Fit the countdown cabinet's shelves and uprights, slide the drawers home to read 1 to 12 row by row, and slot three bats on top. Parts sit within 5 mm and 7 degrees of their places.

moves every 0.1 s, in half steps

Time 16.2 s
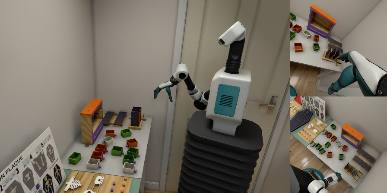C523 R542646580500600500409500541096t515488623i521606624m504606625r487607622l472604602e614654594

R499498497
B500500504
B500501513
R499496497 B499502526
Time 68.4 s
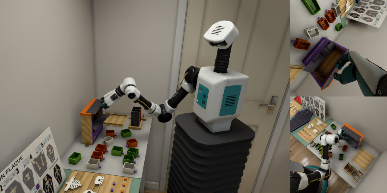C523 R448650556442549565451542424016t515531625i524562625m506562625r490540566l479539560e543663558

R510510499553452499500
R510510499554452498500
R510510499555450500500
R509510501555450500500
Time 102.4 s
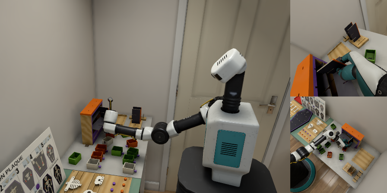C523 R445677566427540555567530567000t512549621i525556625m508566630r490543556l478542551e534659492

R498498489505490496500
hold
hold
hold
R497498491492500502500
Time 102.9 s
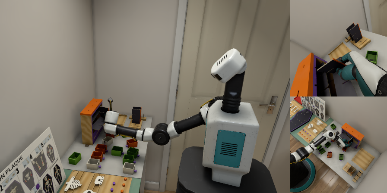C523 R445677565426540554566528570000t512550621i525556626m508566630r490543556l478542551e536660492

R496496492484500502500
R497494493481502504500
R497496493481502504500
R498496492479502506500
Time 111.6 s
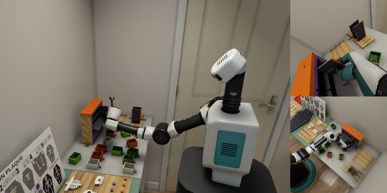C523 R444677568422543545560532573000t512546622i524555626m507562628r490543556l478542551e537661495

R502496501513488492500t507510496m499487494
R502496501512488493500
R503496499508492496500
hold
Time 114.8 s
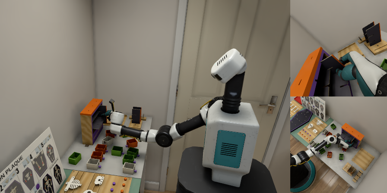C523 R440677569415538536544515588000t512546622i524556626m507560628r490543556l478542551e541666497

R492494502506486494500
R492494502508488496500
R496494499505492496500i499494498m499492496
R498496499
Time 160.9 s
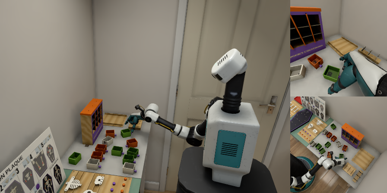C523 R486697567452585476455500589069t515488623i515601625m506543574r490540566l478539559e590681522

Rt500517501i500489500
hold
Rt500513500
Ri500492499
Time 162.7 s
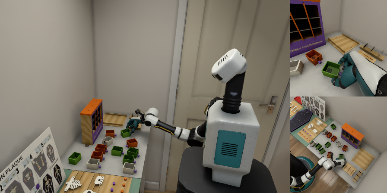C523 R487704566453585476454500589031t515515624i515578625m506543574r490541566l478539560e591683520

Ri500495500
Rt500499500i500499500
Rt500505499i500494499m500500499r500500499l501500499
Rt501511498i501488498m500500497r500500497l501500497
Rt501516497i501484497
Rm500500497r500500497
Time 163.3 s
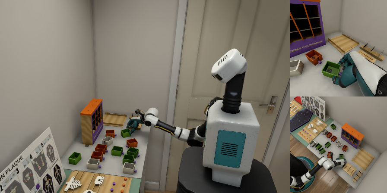C523 R486704566453585476454500589024t515519624i515573625m506543572r490540563l479539557e591683520

R499484497t501516497i502485497m500500497r500500497l500500498
R501464498i502485497m500500497l500500498
R498438496500504500500m500500497r500500497l500500498
R493422493500508500500m500500497r500500497l501501498
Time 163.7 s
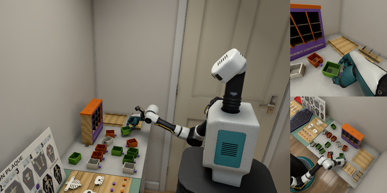C523 R486697566452585476456500590024t515520624i515573625m506544568r491540560l479539555e591682521

R483426486497518501500
R471448478494528501500m500500497r499501497l500501498
R459470471494536501500
R452484468496540499500
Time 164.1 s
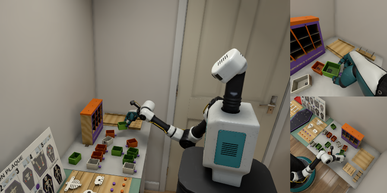C523 R480688562448584483474503597024t515520624i515573625m506544565r490541557l479541552e579683515

R450488467496542499500m500501498r500501499l500501498
R448490463496542499500
R444488461498542499500
R438488459501542498500m500501499r500501499
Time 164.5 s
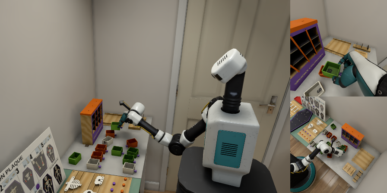C523 R469686556446584497502506600024t515520624i515573625m506545563r490542557l478542551e561681499

R429488458504540498500
R421488457508536498500
R422488465510526499500
R437490480507514500500
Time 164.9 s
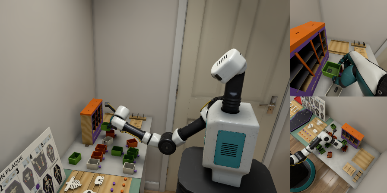C523 R454685549447584512524501597025t515520624i515573625m506545562r490542556l478542551e544672488

R458494494503506502500
hold
R497496498
hold
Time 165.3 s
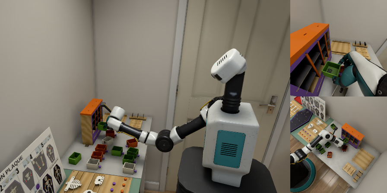C523 R450685549447584514525500597025t515520624i515573625m506545562r490542556l478542551e540668487

hold
R498494496
R492494497
R488494497
R491496496
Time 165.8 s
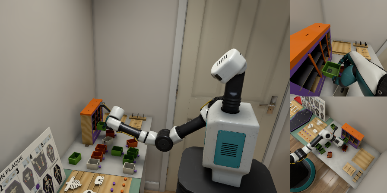C523 R449684549447584514525500597025t515520624i515573625m506545562r490542556l478542551e539666488

R492496494
R494496494
R496494495502496501500
R498496499502492501500
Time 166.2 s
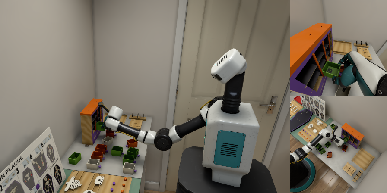C523 R447684548447583513524500597024t515520624i515573625m506545562r490542556l478542551e539665487

R499496502500486500500
R498496506500484500500
R496496507500484500500
R494496508500486500500
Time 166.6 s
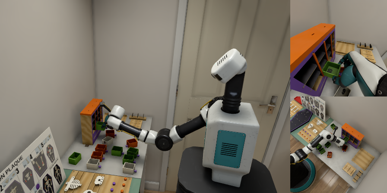C523 R447684550446584508515500599024t515520624i515573625m506545562r490542556l478542551e540667489

R492496504
R491496503
R486498500
R480496501
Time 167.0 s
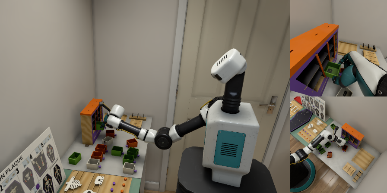C523 R444684551446584506511500599024t515520624i515573625m506545562r490542556l478542551e539665491

R476496501
R476496501
R478496500
R483496501
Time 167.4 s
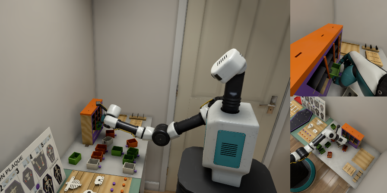C523 R439685551446584506511500599024t515520624i515573625m506545562r490542556l478542551e535660492

hold
hold
hold
Rt501512498i502488498
Rt500504500i500496500
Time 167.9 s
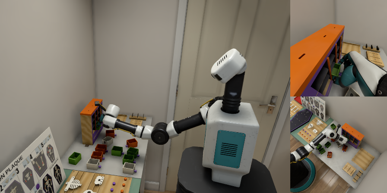C523 R438684552445584506512500599025t515520624i515573625m506545562r490542556l478542551e534659492

Rt500499500i500501500
Rt500497500i500503500
Rt500495500i500505500
Rt500495500i500505500m500499505r500500503l500499504
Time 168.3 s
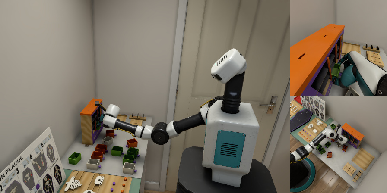C523 R438685552445584506512500599029t514517624i515577625m506545562r490542556l478542551e534659492

Rm500498507r500499504l500499503
Rm500499508r500498507l501498506
R502496497t501500500m500499507r500499504l500500503
R517502497501502498500m500500505r500500504l500500503
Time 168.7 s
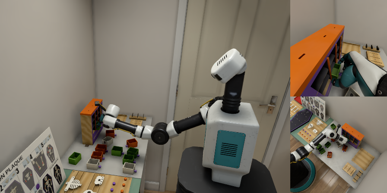C523 R438684552445584506512500599034t514513624i515580625m506544571r490541562l479540556e534659492

R532508499499504497500r500500502l500500502
R543516507499506497500r500500502
R543518519499508497500r500500502
R531518530499510497500r500500502l500500501
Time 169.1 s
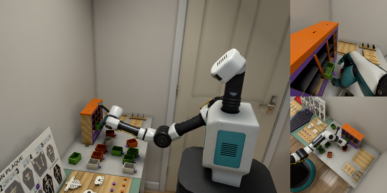C523 R445688553447585508515500599033t515513624i515580625m506544574r490541565l478540558e539664492

R513512538501510498500r500499501
R493506529
R476502515500504500500l501499501
R466496504
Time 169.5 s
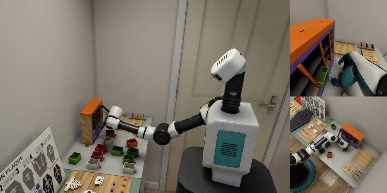C523 R444690560448585511520500598033t515513624i515580625m506544574r490540566l478540559e537661495

R471494500
R484494499
R494494498
hold
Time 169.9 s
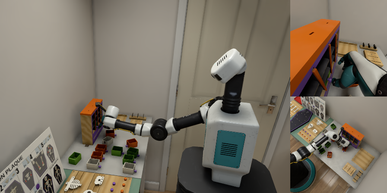C523 R440690560448585511520500598034t514513624i515580625m506544574r490540566l479539560e533656496

hold
R522496495500498500500
R548500493500496500500t502501500i500499500
R565510495498484499500t501506500i501494500m500500499r500500499l500500499
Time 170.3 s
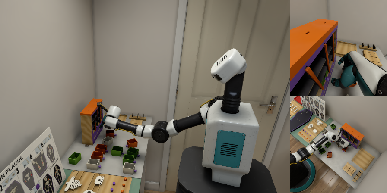C523 R444690560448585510519500598033t515513624i515580625m506544574r490540566l479539560e537661496

R568514499496472499500t501511499i501489499m500500497r500500497l500500498
R564518501497464501500t500499500i500501500m500500501r500500501l500500501
R554520502500460500500t499496500i499504500r500500501l500500501
R543518500503462499500m500500502
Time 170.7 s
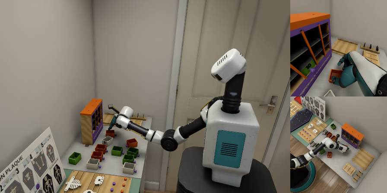C523 R456694560447585497497502600029t515517624i515577625m506543574r490540566l479539559e551675498

R533512500504470501500i500502500
R520506499503482502500t500499500
R508500498
hold
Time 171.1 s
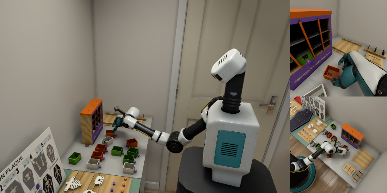C523 R460696560448585491483500598032t515514624i515579625m506544574r490540566l479539560e558679501

hold
R501512498
R501528498
R502538497
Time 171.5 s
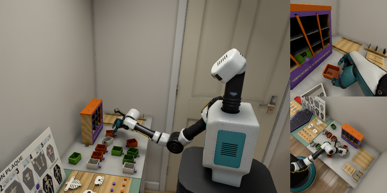C523 R460700560448585491483500599032t515514624i515579625m506544574r490540566l479539560e558679501

R502532497
R502520497
hold
hold
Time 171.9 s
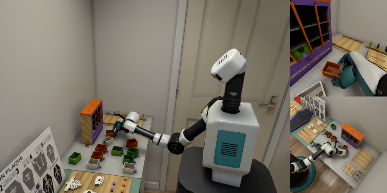C523 R461704560448585491483500599032t515514624i515579625m506544574r490540566l479539560e559680500

hold
Rt500505500i500495500
hold
Rt500505500i500495500
Rt500504500i500495500
Rt500503500i500496500
Rt501508499i501491499m500500498r500501498l500500498
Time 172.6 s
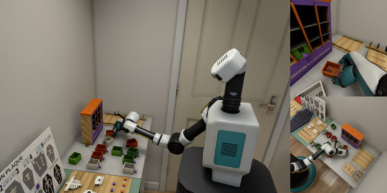C523 R461704560448585491483500599026t515518624i515575626m506543574r490540566l479539560e559680500

Rt501515497i502485497m500500497r500500497l501500497
Rm500500497
R501484498t501517497i501483496m500500497r500500497l501501497
R501464498m500500497r500500497
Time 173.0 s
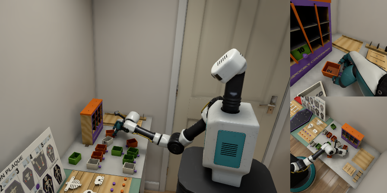C523 R461703560448585491483500599024t515520624i515573625m506543570r490540562l479539556e559680500

R499438497500502500500m500500497l500500498
R499420494500504500500m500500497r500500497l500500498
R496404485500510500500
R493402474498520499500m500500497r500501497l500501498
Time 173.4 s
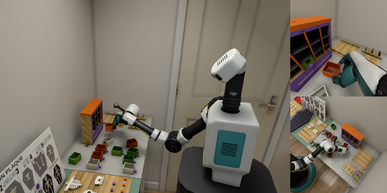C523 R460688558447585493487500599024t515520624i514573625m506544567r491540559l479540554e556677500

R490400465498532499500
R489404459498538499500m500500497l500501498
R483410460502540501500m500501498r499501498
R476414460502540504500
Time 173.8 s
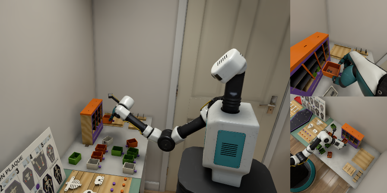C523 R457670552447585507513500599024t515520624i514573625m506544564r490541557l479541552e544670493

R468432469502532504500
R462456482502520501500
R467480495t500516497m500501499r500502499l500501499
R482490498500502500500
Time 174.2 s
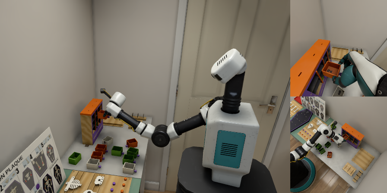C523 R450663549448584514525500597024t515520624i514573625m506545563r490542556l478542551e535660488

hold
hold
R497496498501500503500
R492496497501500506500
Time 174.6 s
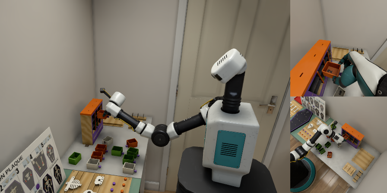C523 R450663549447583514525500597025t514520624i514573625m506545563r490543555l478542550e534660488

R489496498
R491496496
R492494494
R494494494
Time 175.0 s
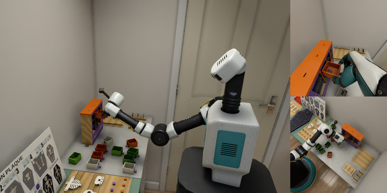C523 R448662549445583514525500597025t514520624i514573625m506545563r490543555l478542550e534659488

R496496495500496500500
R497496498500492500500
R498496503500488500500
R498496506500484500500
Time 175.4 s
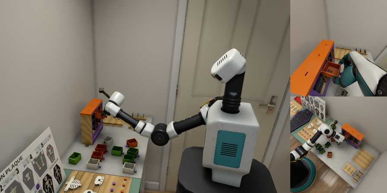C523 R447662549445583511520500598025t514520624i514573625m506545563r490543555l478542550e534659489

R497496508500484500500
R494496508502486501500
R492496504
R492496502500496500500
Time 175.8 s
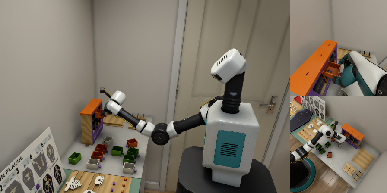C523 R445662551444583507512500599025t514520624i514573625m506545563r490543555l478542550e535659491

R486496500
R480496501500500500500
R476498501
R476496501
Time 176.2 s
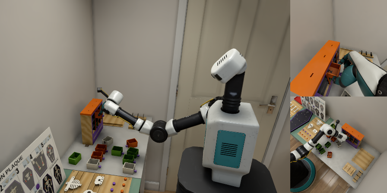C523 R441663551444583506512500599025t514520624i514573625m506545563r490543555l478542550e532656492

R478496500
R484496499
R491496499
hold
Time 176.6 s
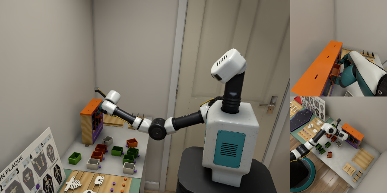C523 R438663552444583506512500599025t514520624i514573625m506545563r490543555l478542550e531653493

hold
hold
Rt500512498i502488498
Rt500504499i501496499
Rt500499500i500501500
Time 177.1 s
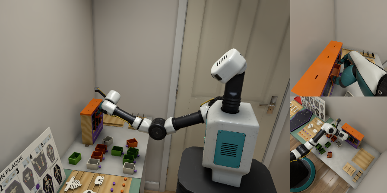C523 R438663552444583506512500599025t514519624i514573625m506545563r490543555l478542550e530653493

Rt500497500i499503500
Rt500495500i499505500
Rt501494500i500506500m500499505r500498504l500498504
Rt501496500i501505500m500498507r500499503l500499503
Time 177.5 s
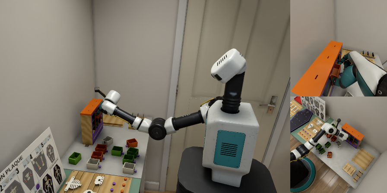C523 R438663552444583506512500599032t514514624i513579625m506545563r490543556l478541551e530653493

Rt501499500i501502500m500499508r500498507l501498506
R505498496i501500500m500499507r500499504l501499502
R517502497499502497500l501498503
R531508497501504496500m500500503r500500502l501499503
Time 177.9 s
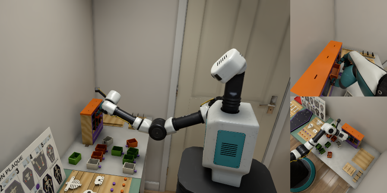C523 R439663552445583506512500599034t515513624i515581625m506543573r490541562l479539556e531653492

R543514504499508494500r500500502
R545518515501510496500r500500502l500500502
R532516531499510497500r500500502
R513514538501508498500l500501501
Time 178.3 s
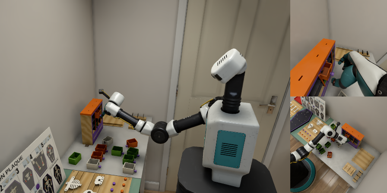C523 R446667555447585509518500598034t515513624i515581625m506544574r490541564l479538559e534658494

R490508529500506500500r500500502
R474502514
R467494502
R471494500
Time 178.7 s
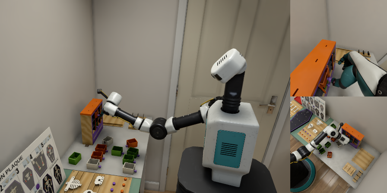C523 R442668560448585511520500598034t515513624i515581625m506544574r490541566l479539559e532653496

R484494499
R494496498500500500500
hold
Rt501500500
